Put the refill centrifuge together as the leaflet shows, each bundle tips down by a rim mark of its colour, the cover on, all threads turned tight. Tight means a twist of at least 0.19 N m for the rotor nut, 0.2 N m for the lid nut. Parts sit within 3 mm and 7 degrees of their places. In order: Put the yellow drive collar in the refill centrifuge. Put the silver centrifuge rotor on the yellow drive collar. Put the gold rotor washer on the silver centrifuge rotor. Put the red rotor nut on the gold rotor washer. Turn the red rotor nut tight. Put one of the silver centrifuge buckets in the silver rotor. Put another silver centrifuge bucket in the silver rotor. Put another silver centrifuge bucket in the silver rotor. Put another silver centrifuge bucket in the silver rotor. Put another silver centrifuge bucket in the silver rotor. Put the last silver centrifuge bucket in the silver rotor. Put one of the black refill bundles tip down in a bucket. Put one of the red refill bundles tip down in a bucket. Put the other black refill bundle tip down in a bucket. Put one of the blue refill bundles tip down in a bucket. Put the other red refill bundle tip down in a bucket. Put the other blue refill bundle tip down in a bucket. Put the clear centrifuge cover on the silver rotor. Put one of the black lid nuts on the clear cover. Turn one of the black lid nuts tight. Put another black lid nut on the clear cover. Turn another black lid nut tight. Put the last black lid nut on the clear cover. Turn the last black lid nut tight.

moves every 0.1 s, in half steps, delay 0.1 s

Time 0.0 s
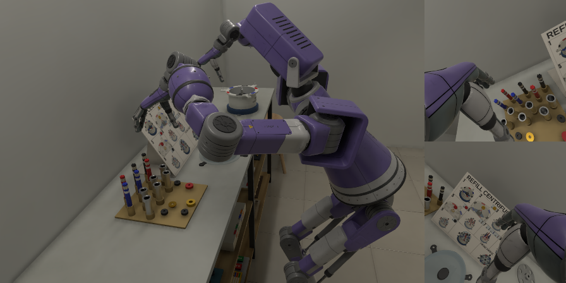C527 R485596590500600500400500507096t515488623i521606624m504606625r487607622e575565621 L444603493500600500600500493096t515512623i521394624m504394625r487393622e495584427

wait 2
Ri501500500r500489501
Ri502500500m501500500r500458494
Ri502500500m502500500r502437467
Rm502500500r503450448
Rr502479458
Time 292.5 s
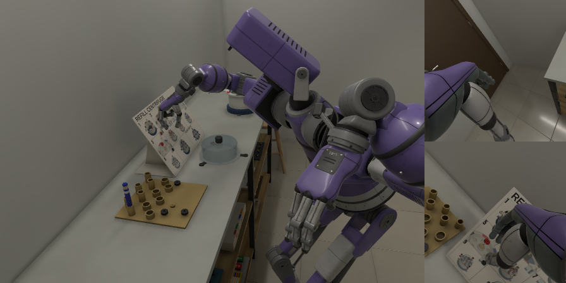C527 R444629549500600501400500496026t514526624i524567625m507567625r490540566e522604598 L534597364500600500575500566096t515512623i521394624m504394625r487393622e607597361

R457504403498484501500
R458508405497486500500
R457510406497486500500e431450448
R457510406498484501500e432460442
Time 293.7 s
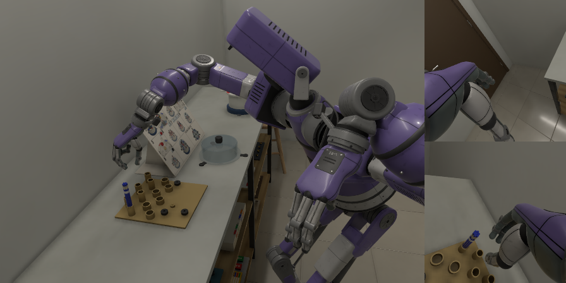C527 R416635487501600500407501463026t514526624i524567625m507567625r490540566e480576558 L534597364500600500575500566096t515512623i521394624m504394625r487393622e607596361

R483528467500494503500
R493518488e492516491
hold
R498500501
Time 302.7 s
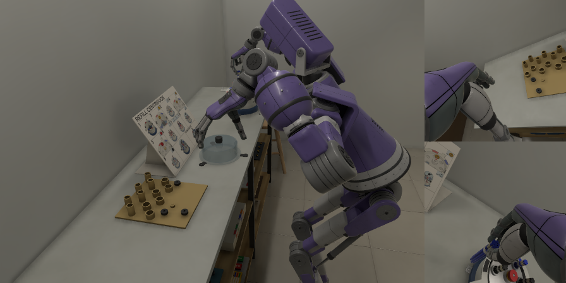C527 R525614686500600499405500532009t515533624i524558625m506557625r490543555e611593652 L496597450500600500599500512096t515512623i521394624m504394625r487393622e554597406

R548498590502506499500
R543504581
R531514560503504500500
R517522533
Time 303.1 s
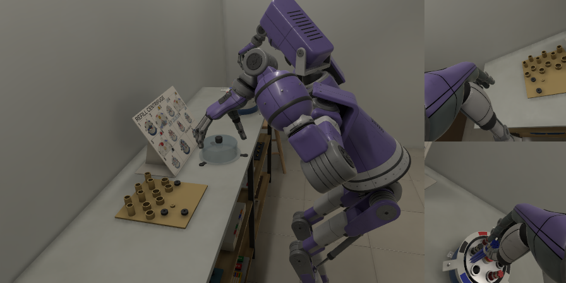C527 R536614706500600499407500536009t515533624i524558625m506557625r490543555e609590652 L496597450500600500599500512096t515512623i521394624m504394625r487393622e554597406

R507518515t501512496i499492496m500494497
Rt501510497i499493497m500496498
hold
Ri498494498
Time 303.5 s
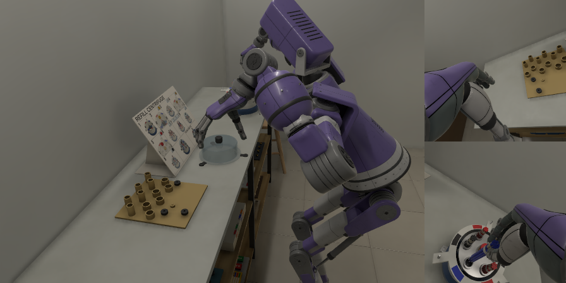C527 R538617710500600500407500537010t515533624i524558625m506557625r490543555e609591652 L496597450500600500599500512096t515512623i521394624m504394625r487393622e554597406

hold
R500502503
R502506506
R502508506
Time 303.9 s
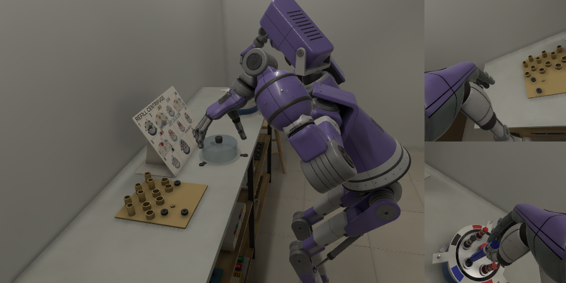C527 R538617710500600500407500537010t515533624i523558625m506558625r490543555e609591652 L496597450500600500599500512096t515512623i521394624m504394625r487393622e554597406

R501510504
R500510503
R500512500
R500512500
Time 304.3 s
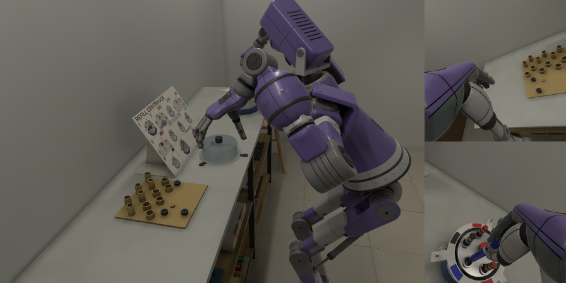C527 R538619711500600500407500537010t515533624i523558625m506558625r490543555e609591652 L496597450500600500599500512096t515512623i521394624m504394625r487393622e554597406

R500512500
R500512500
R500510500
R500508500
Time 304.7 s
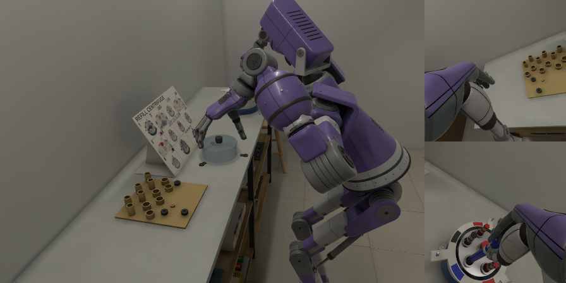C527 R538622711500600500407500537010t515533624i523558625m506558625r490543555e609592652 L496597450500600500599500512096t515512623i521394624m504394625r487393622e554597406

hold
hold
hold
R502520493504500502500
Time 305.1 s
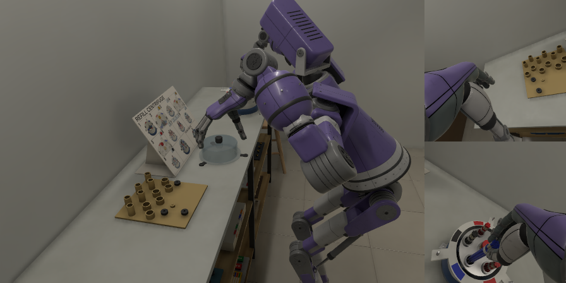C527 R538623711500600500407500537010t515533624i523558625m506558625r490543555e610592652 L496597450500600500599500512096t515512623i521394624m504394625r487393622e554597406

R504542489510500502500
R505554493
R500556497t501511497m500495498
R500552500t501512497i499493498
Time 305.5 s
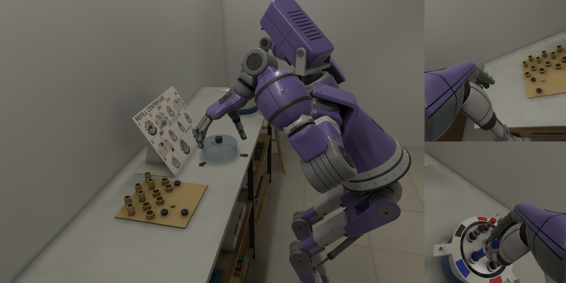C527 R539630710499600505407497537010t515533624i523558625m506558625r490543555e614598651 L496597450500600500599500512096t515512623i521394624m504394625r487393622e554597406

R500542500
R502526499t501510497
hold
R500500500
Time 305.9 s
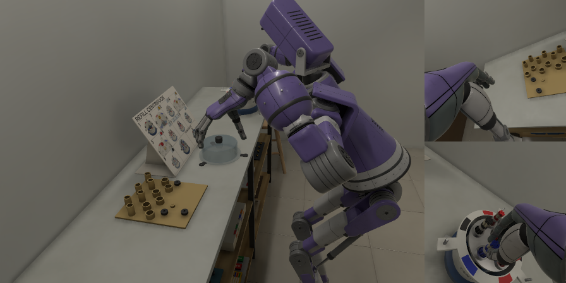C527 R539639710499600504407497537010t515533624i524558625m507558625r490543555e616601651 L496597450500600500599500512096t515512623i521394624m504394625r487393622e554597406

hold
Rt501508498i499495499m499497499
Rt500503499i500498499m500499499
Rt500499500i500501500m500501500
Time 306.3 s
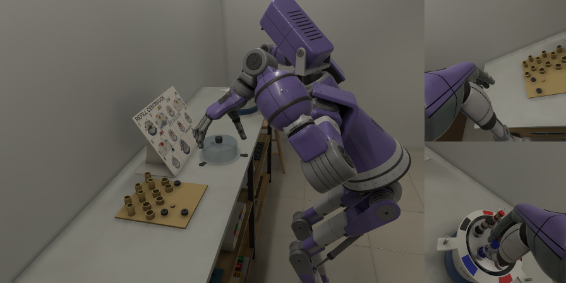C527 R539639710499600504407497537010t515532624i524558626m506558625r490543555e616601651 L496597450500600500599500512096t515512623i521394624m504394625r487393622e554597406

Rt500499500i500501500
Rt500498500i500502500m500502500
Rt500498500i500503500m500503500
Rt500495500i500507500m500507500r500499502
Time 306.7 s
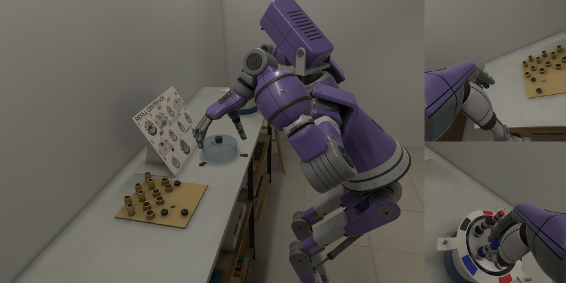C527 R539639710499600504407497537015t515530624i524560625m506560625r490543555e616601651 L496597450500600500599500512096t515512623i521394624m504394625r487393622e554597406

Rt500490500i500512500m500512500r500499505
Rt500488500i500514500m500514500r500499505
Rt500492500r500499505
Rr500499505
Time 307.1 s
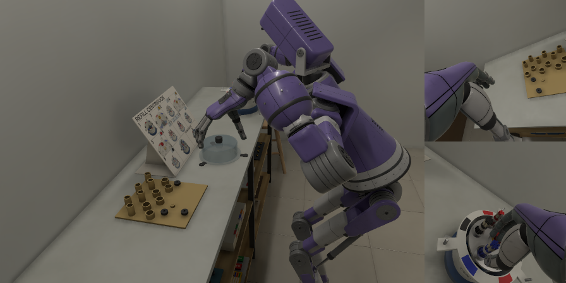C527 R539639710499600504407497537039t515519624i524574625m506574625r490542560e616601651 L496597450500600500599500512096t515512623i521394624m504394625r487393622e554597406

Rr500499505
hold
hold
R499496498
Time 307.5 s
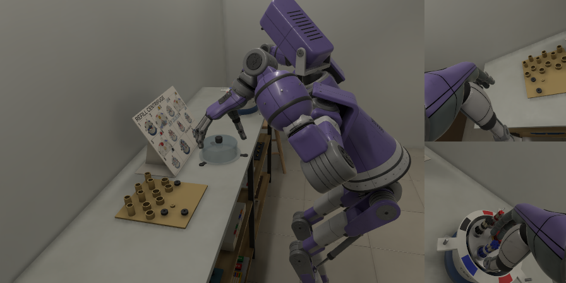C527 R539639710499600504407497537044t514517624i524576625m506576625r490541566e616601651 L496597450500600500599500512096t515512623i521394624m504394625r487393622e554597406

R496474493500498500500
R492454478500496500500
R481462448500492500500
R472482422499488498500
